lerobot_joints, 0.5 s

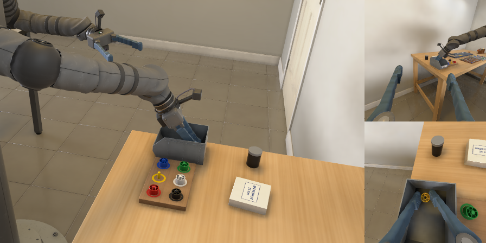R joints 82 24 -108 74 -140 54 50, 737 -121 25, 57 7 -82, 13 -99 0, 23. L joints -24 44 6 124 118 -28 112, 474 247 154, 75 -66 -7, -66 -74 -12, 124. Camera 661 -1083 690, 3 85 -52, 100 2 8
{"right_j1.pos": 82.0, "right_j2.pos": 23.8, "right_j3.pos": -108.2, "right_j4.pos": 74.4, "right_j5.pos": -139.7, "right_j6.pos": 54.0, "right_j7.pos": 49.7, "right_grip.pos": 19, "left_j1.pos": -23.5, "left_j2.pos": 44.4, "left_j3.pos": 6.1, "left_j4.pos": 123.5, "left_j5.pos": 118.5, "left_j6.pos": -28.0, "left_j7.pos": 112.3, "left_grip.pos": 100}

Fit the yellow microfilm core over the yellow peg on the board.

{"right_j1.pos": 92.0, "right_j2.pos": 31.9, "right_j3.pos": -109.8, "right_j4.pos": 89.4, "right_j5.pos": -138.4, "right_j6.pos": 61.6, "right_j7.pos": 50.1, "right_grip.pos": 12, "left_j1.pos": -23.5, "left_j2.pos": 44.4, "left_j3.pos": 6.1, "left_j4.pos": 123.5, "left_j5.pos": 118.5, "left_j6.pos": -28.0, "left_j7.pos": 112.3, "left_grip.pos": 100}
